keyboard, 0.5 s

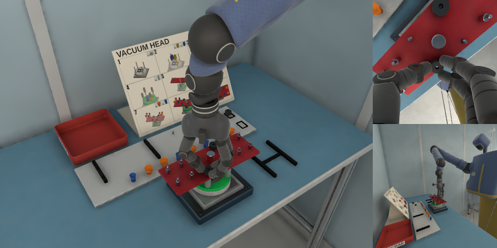R 52 612 588, 6 100 -1, 98 -6 -21, 11, tips 0 -17 174, 15 17 177, -15 17 176. Base. Camera 755, 0 63 78, 100 0 0

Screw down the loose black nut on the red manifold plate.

> d1 w2 e41 x11 thumb 0 6 -3 index 0 -5 -2 middle 0 -4 -2
